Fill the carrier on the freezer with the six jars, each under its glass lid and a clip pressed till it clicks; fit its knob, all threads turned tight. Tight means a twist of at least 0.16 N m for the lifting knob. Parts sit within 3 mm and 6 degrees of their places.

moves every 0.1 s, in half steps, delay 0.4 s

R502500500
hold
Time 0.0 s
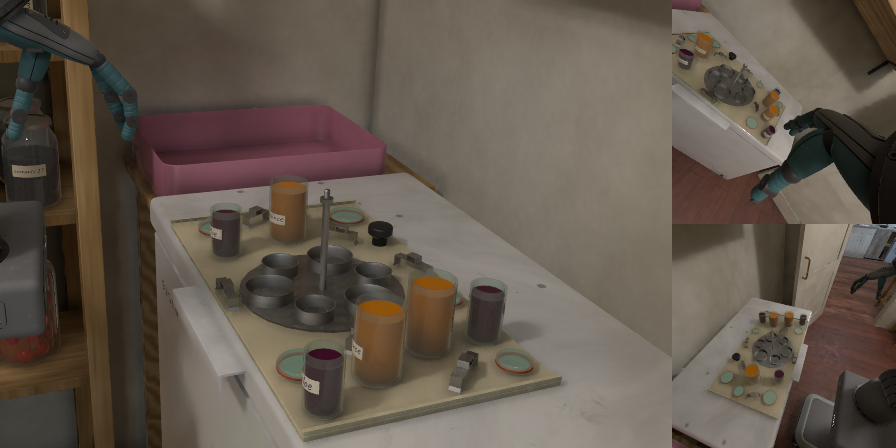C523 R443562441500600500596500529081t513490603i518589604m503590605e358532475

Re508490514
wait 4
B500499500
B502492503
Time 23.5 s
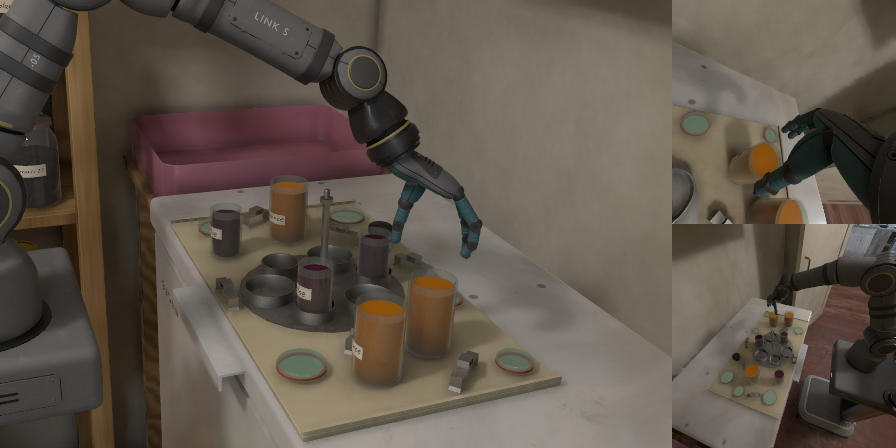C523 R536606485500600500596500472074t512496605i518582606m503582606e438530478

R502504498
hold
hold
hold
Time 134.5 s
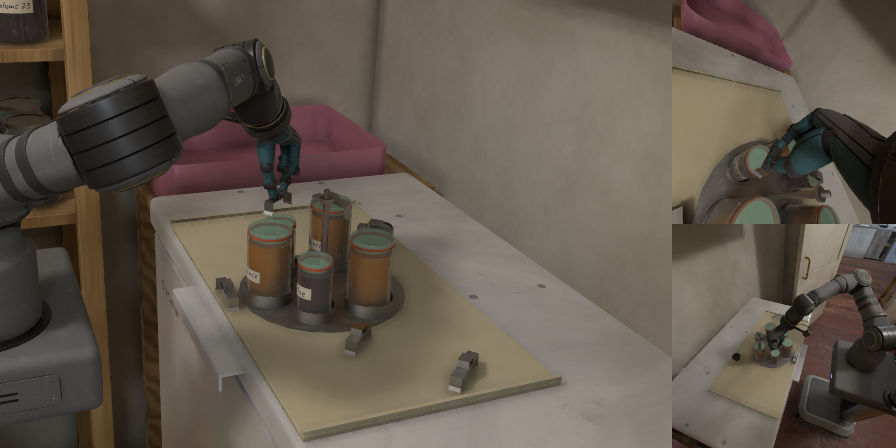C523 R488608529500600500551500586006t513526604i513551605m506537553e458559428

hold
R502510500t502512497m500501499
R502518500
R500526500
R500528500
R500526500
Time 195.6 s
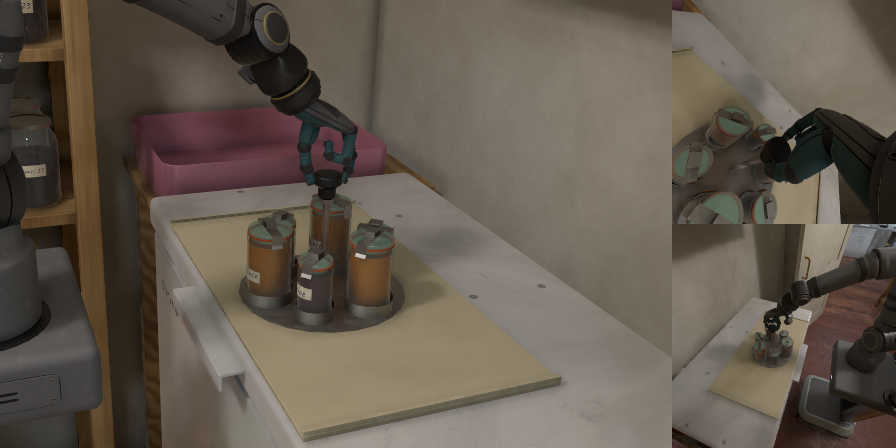C523 R504598517498600500597502523020t512517604i513563605m505536554e425523459

R502500500498606498500
R500500500498584500500
R500500498498552500500
hold
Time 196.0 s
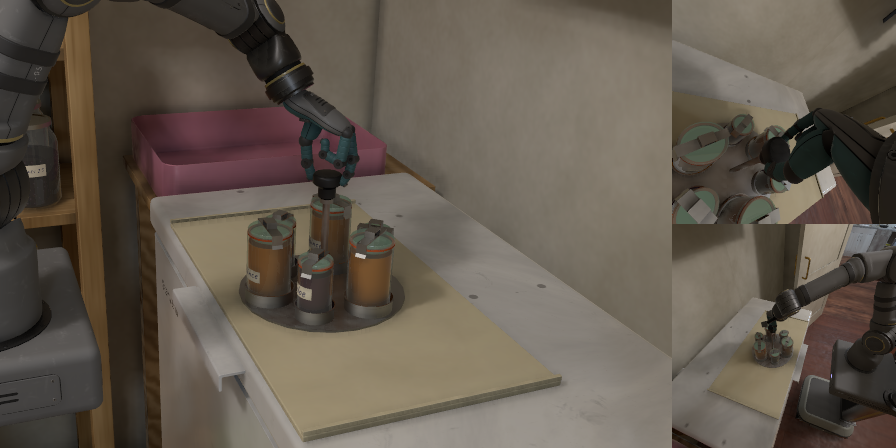C523 R504598517500600501588501453020t512517604i513562605m505537553e436527463

hold
hold
hold
Rt502508499i500493499
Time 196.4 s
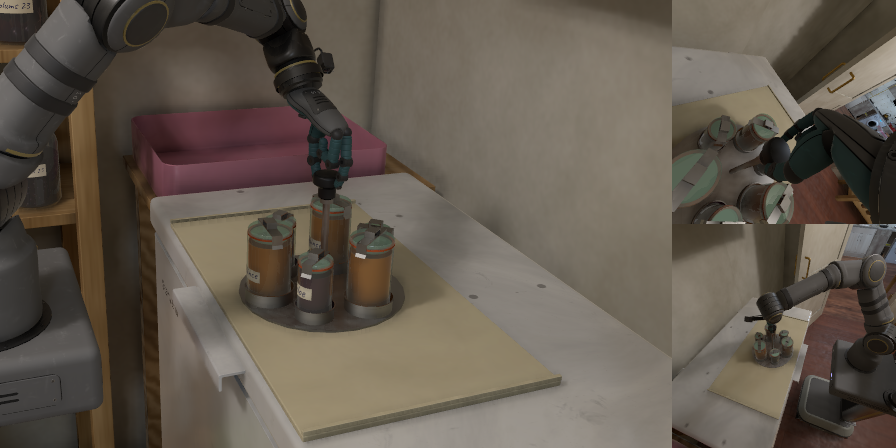C523 R504598517501600501559500419020t512517604i513562605m505537553e449536468

R502498500500496500500t499500500i500499500
R502498500500494500500t500499500i500501500
R502500500500490500500t500498500i500502500
R500500498500480500500t500498500i500502500
R500500498500466500500t500498500i500503500
R500498498500436500500t500494500i500505500m500499503
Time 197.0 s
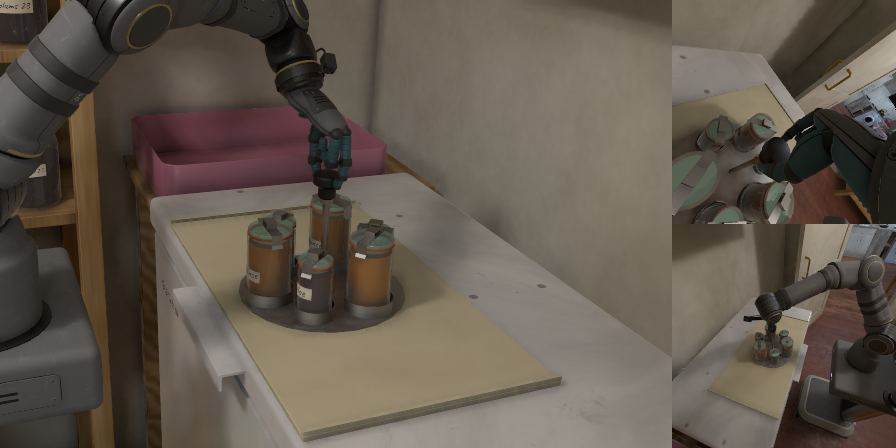C523 R504598517501600500558500418021t512516604i513563605m505537553e450536469

R500498498500406500500t501495500m500500505
R500498498498384500500m500500505e444464422
R500500498498376500500t501499500m500500505
R500502500500374500500m500500504
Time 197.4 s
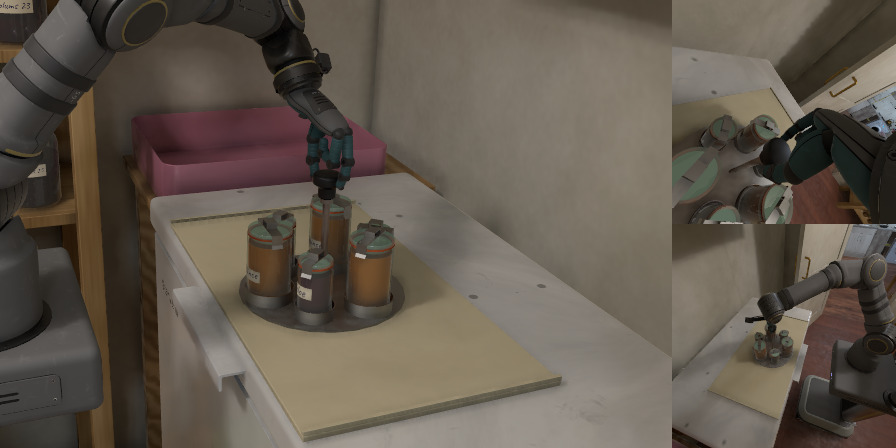C523 R504598517501600500566500425025t512514604i513565605m505537553e449535467

R500500500500374500500m500500503e497524388
R500498500502374500500m500500502
R502496498502374500500
R504496498502374500500e569616386
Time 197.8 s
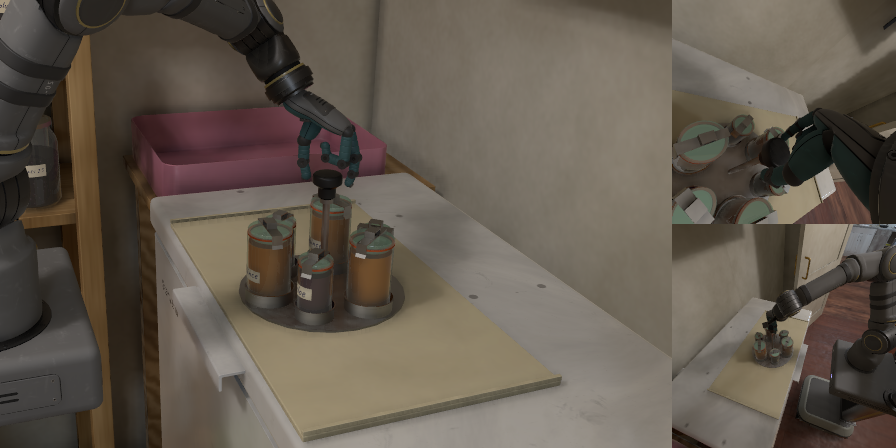C523 R504598517500600500596500473032t513509605i513569605m505537559e441530456

R504498498502374500500
R504500498502374500500
R502502498500372502500e574618484
R500502500500372500500e564582520
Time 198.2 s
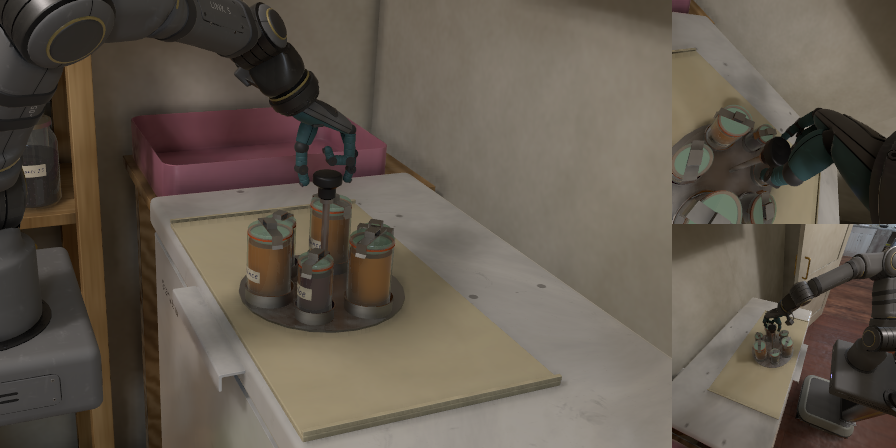C523 R504598517500600499590500543031t513509604i513569605m505537562e442536437

R500502502500372500500e554540550
R500500502502372500500e552520572
R502498502502376500500e549510588
R500498502502394500500
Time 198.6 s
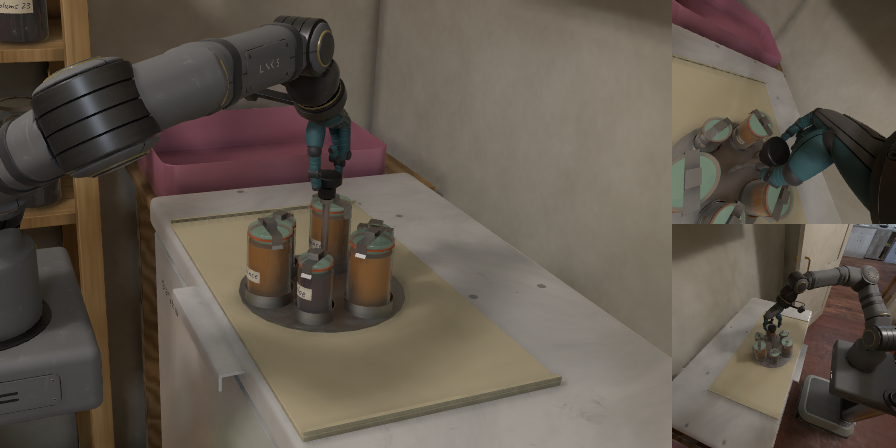C523 R504598517500600500540500592031t513509604i513569605m505536562e455557426

R500498500500416500500e532506578
R500500500500448500500
hold
hold
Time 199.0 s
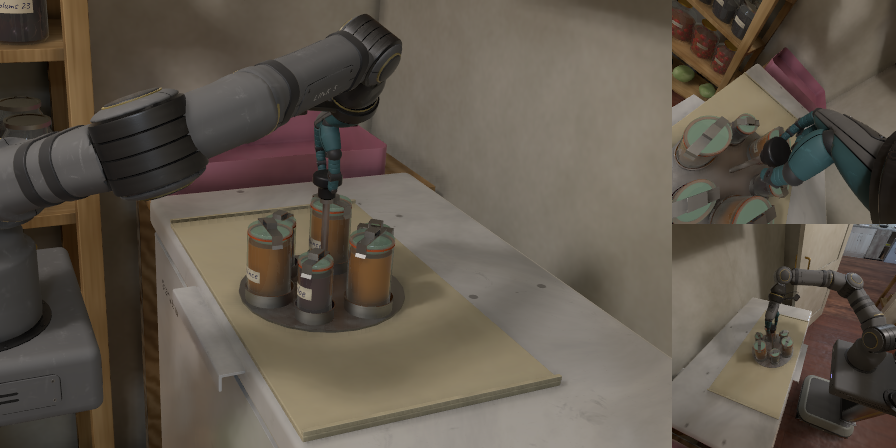C523 R504598517500600500469500595031t513509604i513569605m505536562e464563435

hold
hold
R500498500498502498500t500506500i500494500
R500498500498504500500t500511500i500489500
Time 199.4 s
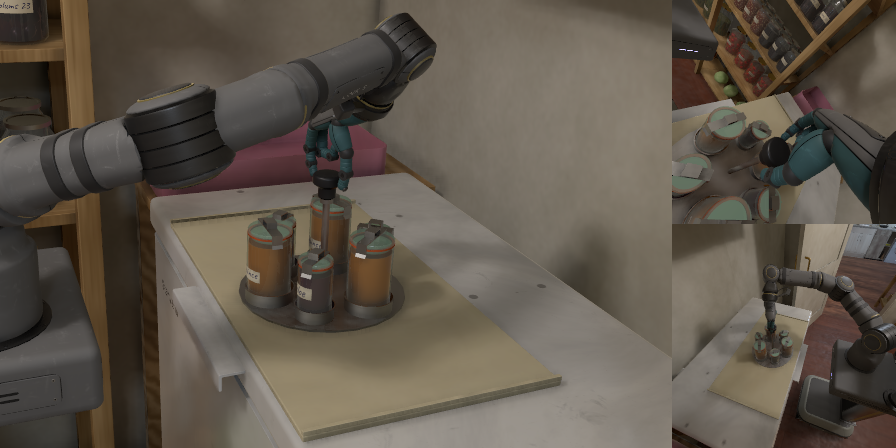C523 R504598517500600501436499577031t513509604i513569605m505536562e468564445

R500498498500508500500t500512500i500488500
R500500498500510500500t500502500i500497500
R500500498500520500500t501504499i501495499m500500499
R500500500500534500500t501510498i501488497m500500497
R500500500500566500500t502514497i502485496
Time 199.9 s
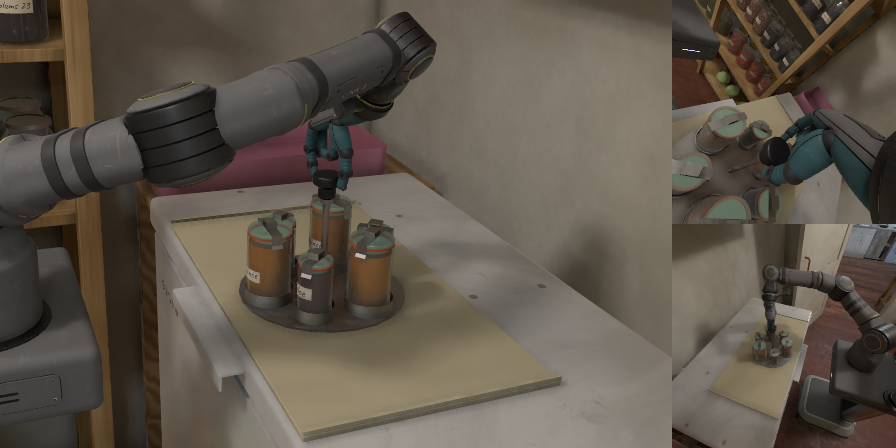C523 R504598517500600500436500577025t513513605i513565606m505536562e468564446

R502500498500594500500m500500497
R500500498500616500500t502516497i502485497m500500497
R500500498502624500500
R500500498502628500500m500500497
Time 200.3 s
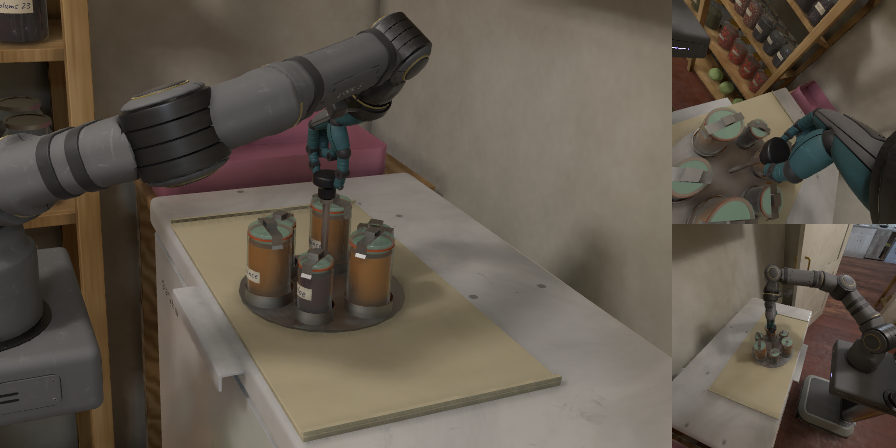C523 R504598517500600500444500583021t512516604i513562605m505537561e467563443

R500500498502628498500t502515497i501484496
R500500500502628498500
R500500500502626500500m500500498
R500504498500626500500
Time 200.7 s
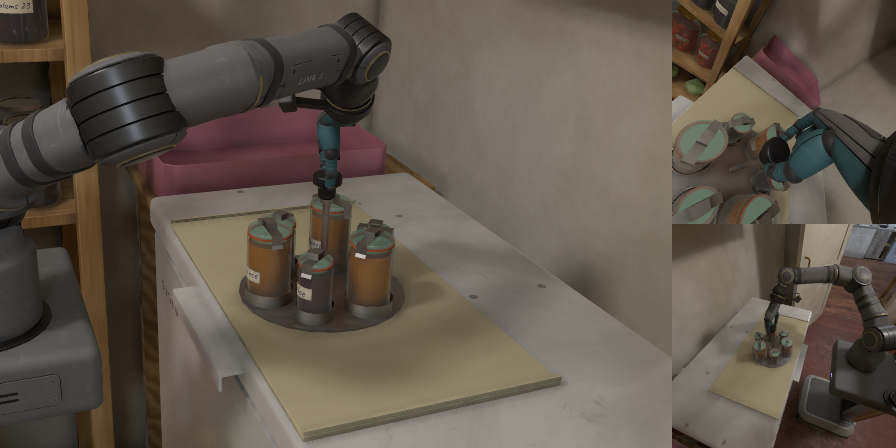C523 R504598517500600499499501600020t512517604i514562605m505537557e457553432

R500504498500628500500
R500500498500628498500t503515497m500501498
R500498498500628498500
R500498498500628496500e556518524
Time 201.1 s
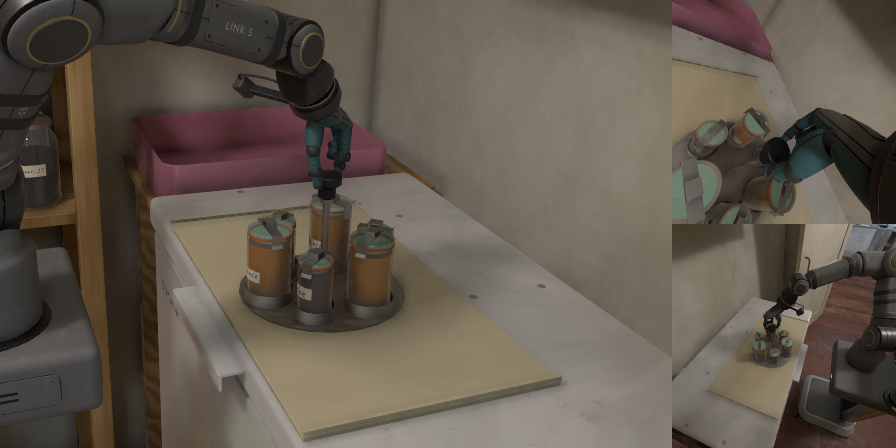C523 R504598517500600499565500576020t512517604i513562605m505537555e437531441

R502498500500630496500e602536511
R502498500498630496500e626556513
R502498500498626496500e628570525
R502500500498608498500
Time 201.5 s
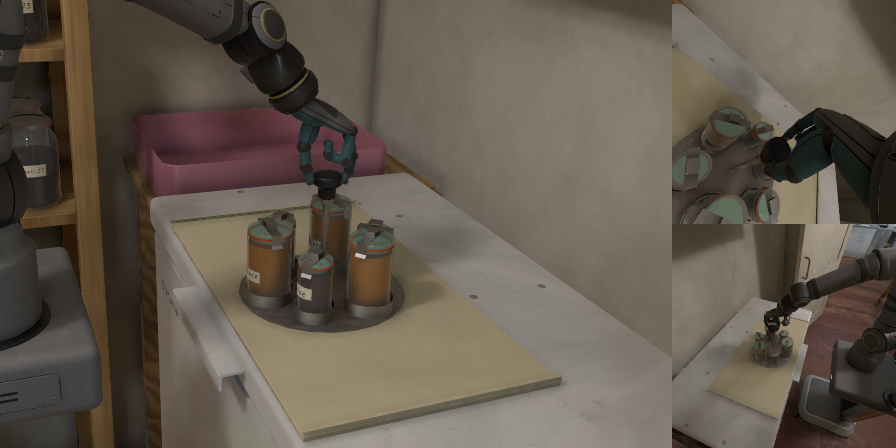C523 R504598517498600500599502515020t512517604i513563605m505537553e424523462

R500500500498584498500
R500500500498552500500
hold
hold
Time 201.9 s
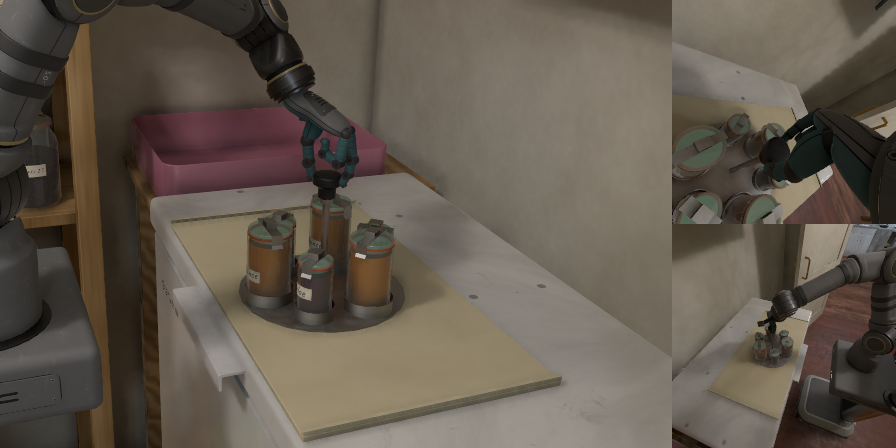C523 R504598517499600501584501445021t513517605i513562605m505538552e442530464

hold
hold
R500500498500498500500t502508499i501492499
R500500498500496500500t499500500i500499500
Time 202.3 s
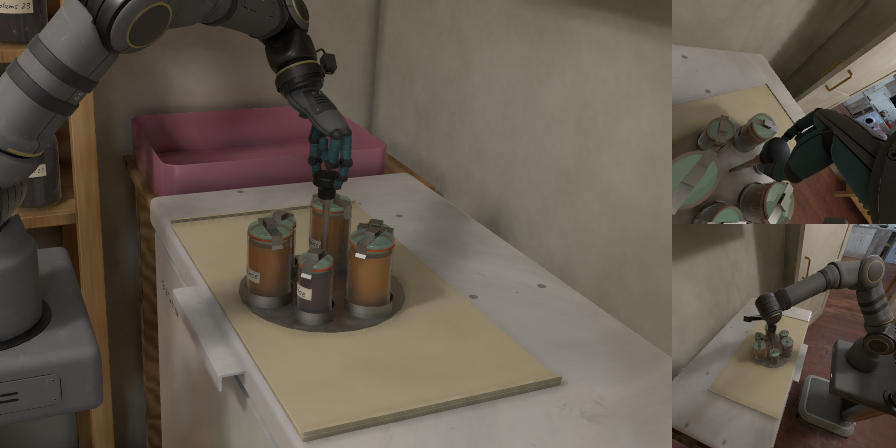C523 R504598517500600500557500418021t512517605i513562605m505538552e450536469

R500500498500494500500t500499500i500501500
R502500500500490500500t500498500i500501500
R502500500500480500500t500498500i500502500
R500500500500466500500t500497500i500502500
